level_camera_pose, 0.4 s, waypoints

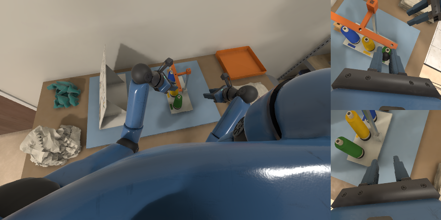R 249 618 390, -40 77 50, 78 0 62, 38. L 40 529 378, 56 77 31, 49 0 -87, 21. Base. Camera 790, 0 91 42, 100 0 0
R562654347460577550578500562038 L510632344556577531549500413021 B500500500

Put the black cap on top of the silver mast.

L522622369556576532549500413010
